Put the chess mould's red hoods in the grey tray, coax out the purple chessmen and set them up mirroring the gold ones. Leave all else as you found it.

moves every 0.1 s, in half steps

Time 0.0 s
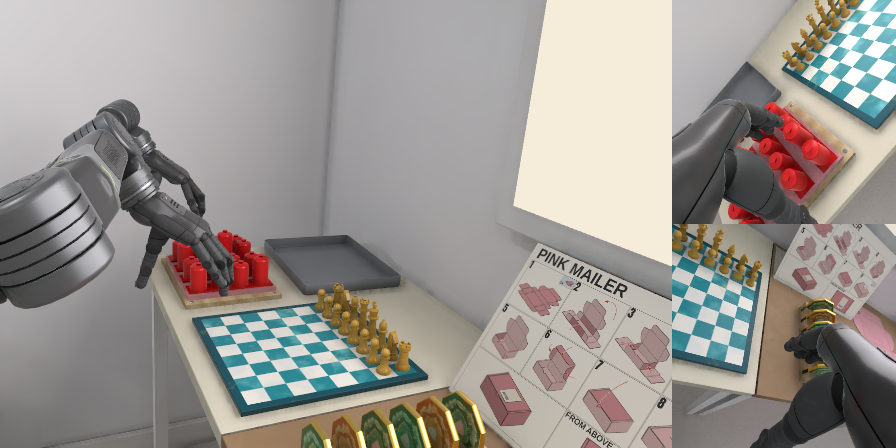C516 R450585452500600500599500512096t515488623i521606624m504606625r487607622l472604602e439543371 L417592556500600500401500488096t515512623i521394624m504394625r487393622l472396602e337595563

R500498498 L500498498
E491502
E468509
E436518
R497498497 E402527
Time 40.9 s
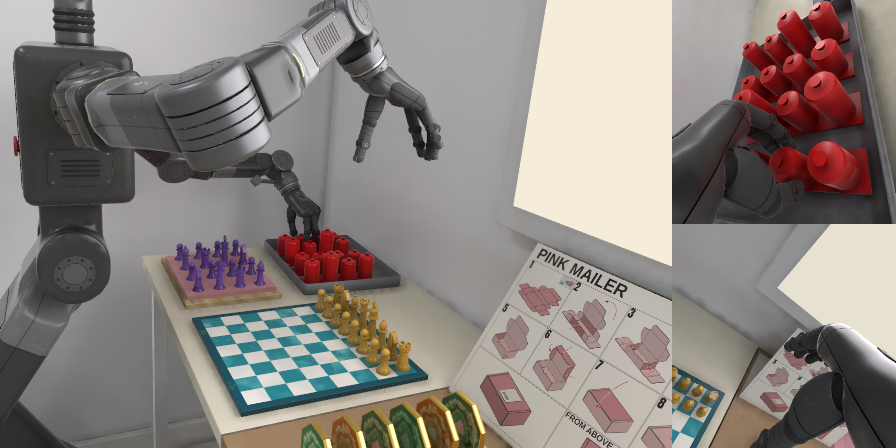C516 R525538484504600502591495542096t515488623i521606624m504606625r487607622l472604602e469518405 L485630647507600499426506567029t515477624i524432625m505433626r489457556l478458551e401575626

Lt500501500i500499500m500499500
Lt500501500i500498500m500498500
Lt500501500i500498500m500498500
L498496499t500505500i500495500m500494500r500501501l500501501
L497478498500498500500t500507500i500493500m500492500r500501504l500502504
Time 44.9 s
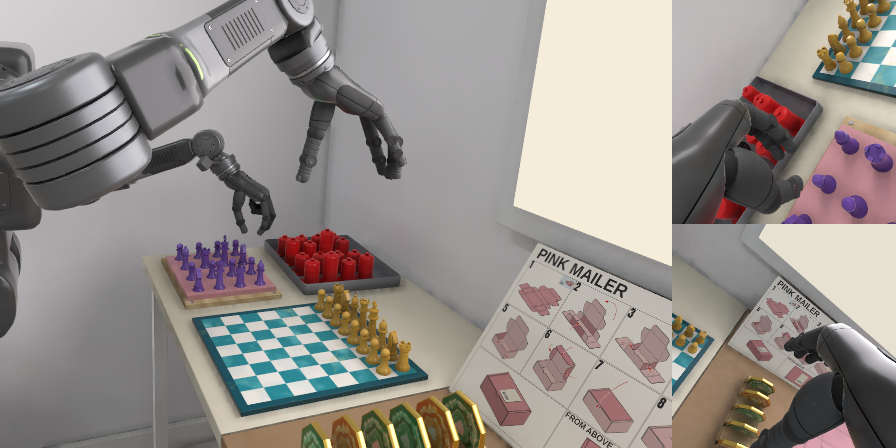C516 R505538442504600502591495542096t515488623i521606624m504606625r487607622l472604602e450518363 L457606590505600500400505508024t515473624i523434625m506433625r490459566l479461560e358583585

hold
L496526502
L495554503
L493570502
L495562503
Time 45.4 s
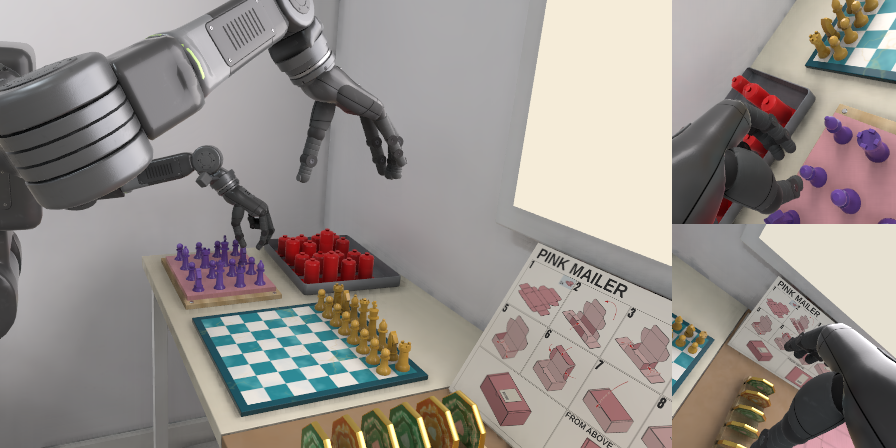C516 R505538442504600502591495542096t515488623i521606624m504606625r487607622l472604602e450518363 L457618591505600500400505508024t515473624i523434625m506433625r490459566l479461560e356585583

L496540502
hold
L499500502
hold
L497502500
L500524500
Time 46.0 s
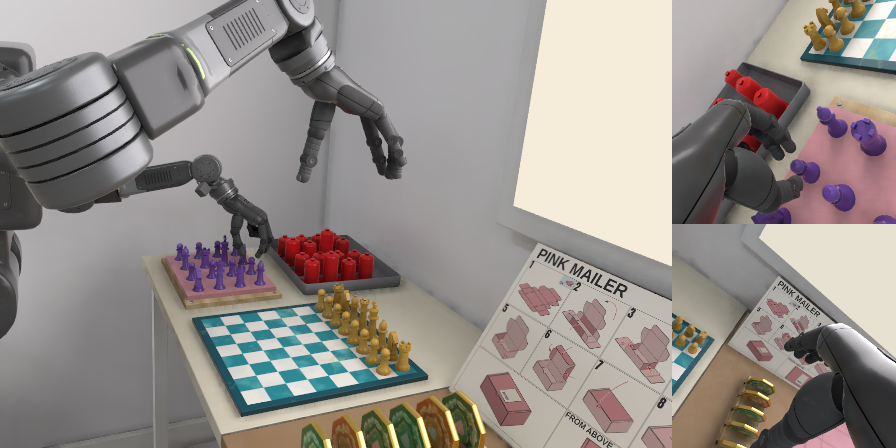C516 R505538442504600502591495542096t515488623i521606624m504606625r487607622l472604602e450518363 L456621591505600500400505508024t515473624i523434625m506433625r490459566l479461560e355587582

L503546500t500497500i500503500m500503500
L502542497t500495500i500505500m500505500
L501524498i500505500m500505500
L500510500t500496500i500505500m500505500
Lt500496500i500505500m500505500
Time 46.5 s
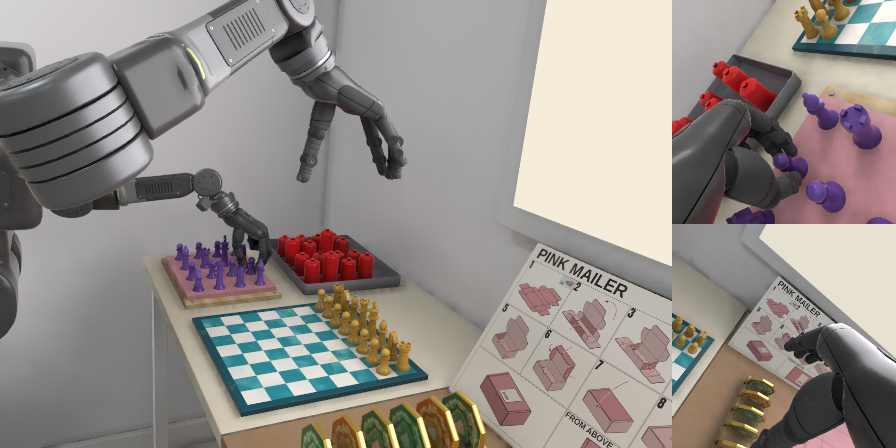C516 R505538442504600502591495542096t515488623i521606624m504606625r487607622l472604602e450518363 L457630591505600500400505507013t515468624i524439625m506439626r490459566l479461560e355589579

Li500505500m500506500
Lt500496500i500505500m500506500
L497496500t500501500i500501500m500506500
L497492500t500495499i499503499m500502499r500500499
L497486500t501488496i499506497m500505496r500500497l500499498
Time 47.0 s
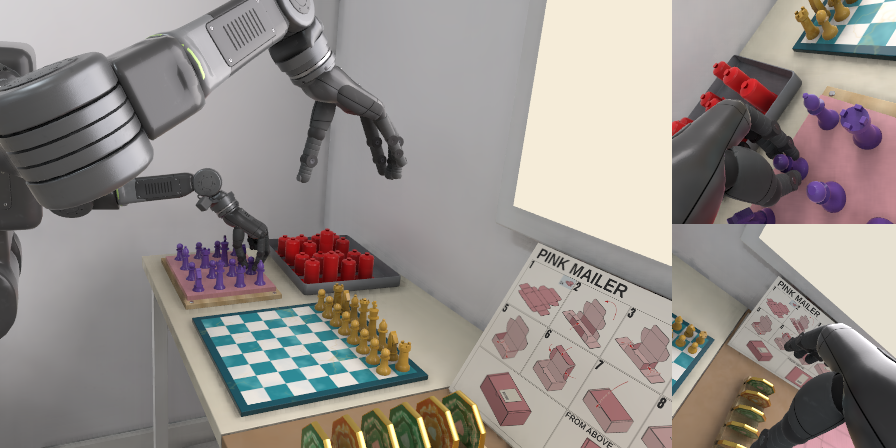C516 R506538442504600502591495542096t515488623i521606624m504606625r487607622l472604602e450518363 L457629591505600500400505507007t515467625i524444626m506445627r490459566l479461560e355589579

L498478499t501486495i499506497m499506495l501500497
L498466499t501486495i499507497m499507496r500500497l501499497
L499456494t501487496m499508497r500500497l501499498
L499444479i498508497r500500497l501499498
L497436459t501487496i498508498r500500497l500500498
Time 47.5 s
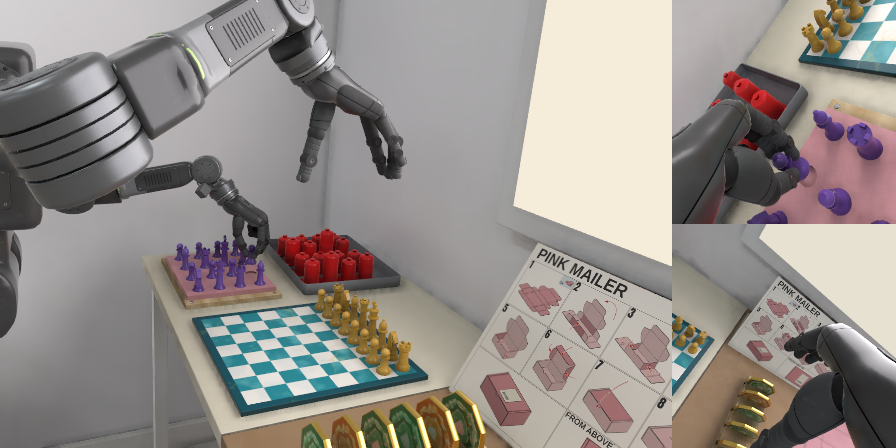C516 R505538442504600502591495542096t515488623i521606624m504606625r487607622l472604602e450518363 L457620589505600500400505508004t515464624i524444625m505446625r490459561l479460555e355587581

L495448432499500502500m500506497l500500498
L495470409t501484495i498509497m500507497r500499497l500500498
L496494399t501483494i497510496m500508496l500499498
L495510397t501482494r500499498l500499498
L495522397r500499498
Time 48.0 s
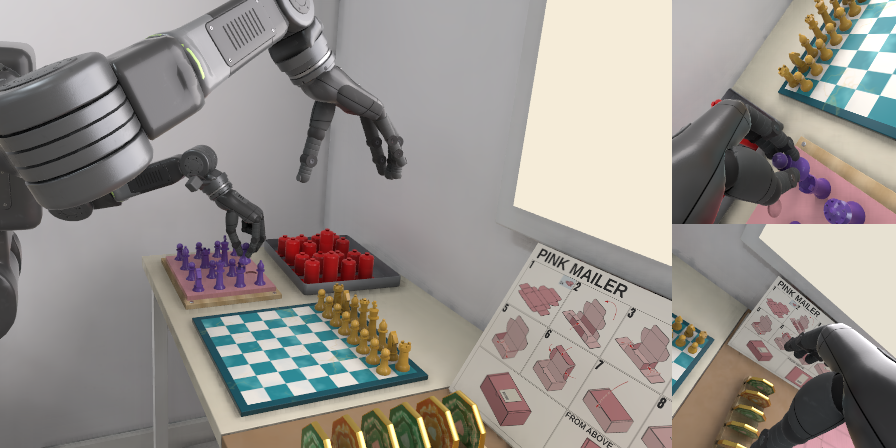C516 R505538442504600502591495542096t515488623i521606624m504606625r487607622l472604602e451518363 L456614566505600500400505507003t515464624i524444626m506446625r490459558l478459552e357591577

L494526398l500499499
L494530401e505538443
L495532404
L496532412
L496532428
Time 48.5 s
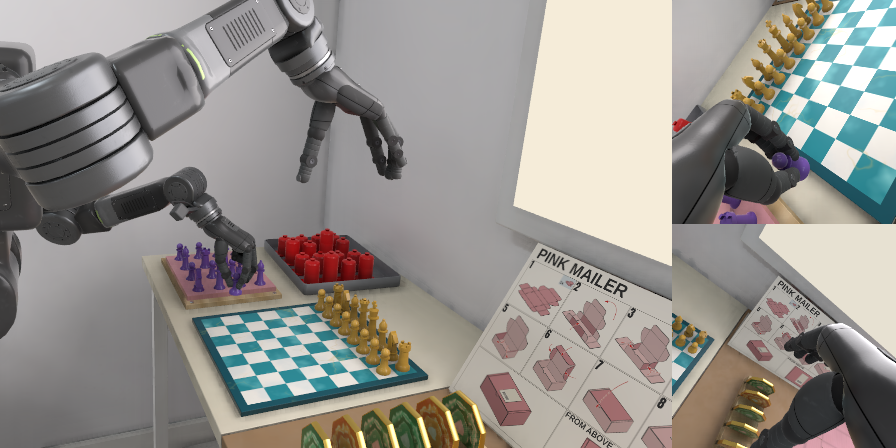C516 R505538442504600502591495542096t515488623i521606624m504606625r487607622l472604602e451518363 L455622540504600500400504507003t515463624i523444626m506446625r490458556l478458551e358600562

L495532448
L496528466
L497518485
hold
hold
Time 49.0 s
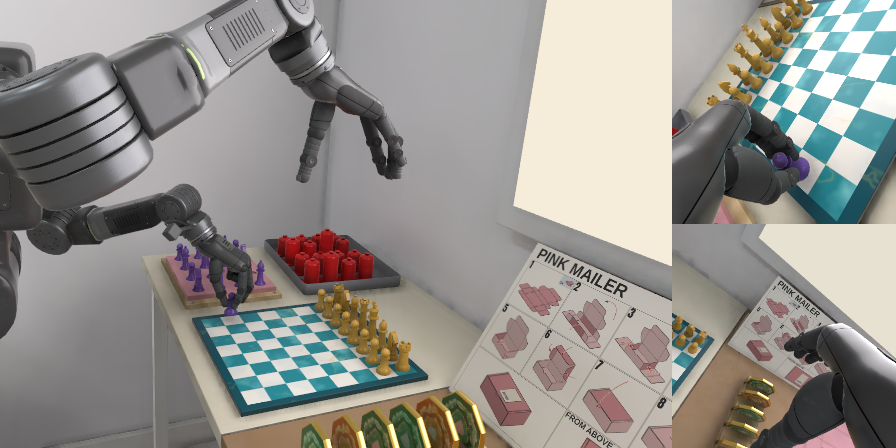C516 R505538442504600502591495542096t515488623i521606624m504606625r487607622l472604602e451518363 L455628532504600499400504507003t515463624i523444626m506446625r490458556l478458551e357603557

hold
L500510500
L503520500t501487495i499509497m500506497r500499499
L500520500t500496499i500503499m500502499r500499500
L499512502t500501500i500499500m500499500r500501500
Lt500501500i499498500m500499500r500501500
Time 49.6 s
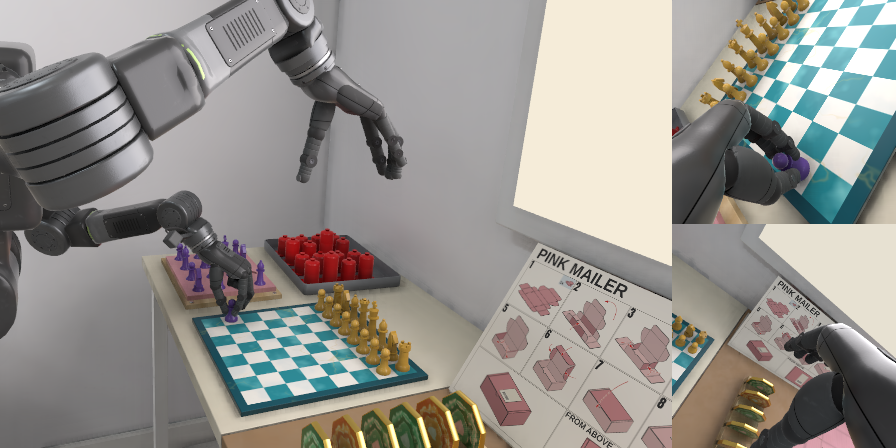C516 R505538442504600502591495542096t515488623i521606624m504606625r487607622l472604602e451518363 L455632531504600499400504508005t515465625i524443626m506445626r490458556l478458551e356603556

Lt500501500i499498500m500498500
Lt500502500i499498500m500497500
L500496503t500505500i500494500m500492500r500500502l500501501
L500480503t500508500i500490500m500488500r500501504l500500503
L499460504t500505500i500493500m500492500l500501504
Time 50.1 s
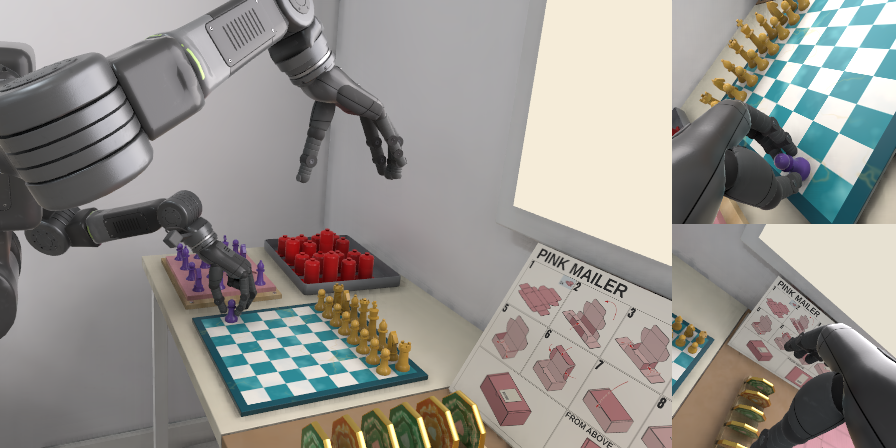C516 R505538442504600502591495542096t515488623i521606624m504606625r487607622l472604602e451518363 L455630531504600499400504507019t515470625i523436626m506436625r490459558l478459552e357603556

L496440515r500501506l501503504
L495430529l501502504
L492430555i500501500m501501500r500500504l501501503
L487440574500500500500
L485460590r500500502l500500502
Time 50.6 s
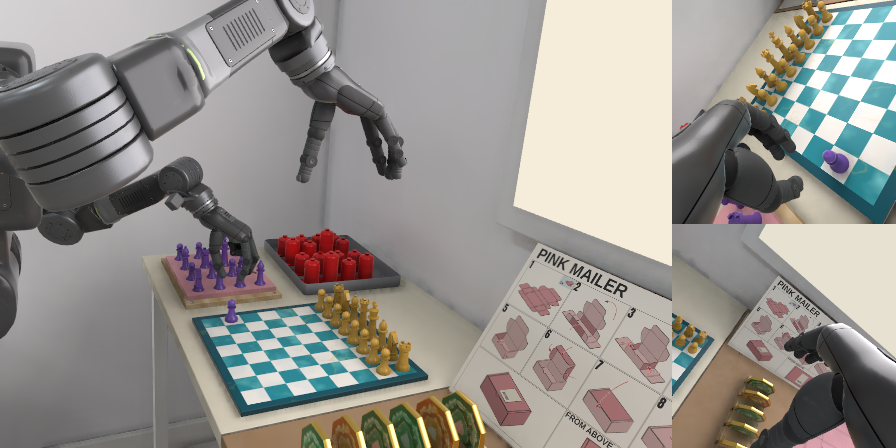C516 R505538442504600502591495542096t515488623i521606624m504606625r487607622l472604602e451518363 L453614542505600499400505507024t515473625i523433626m507433625r490460565l479461558e359599565

L483480599
L482496603
L482506603
L483512602
L482518600
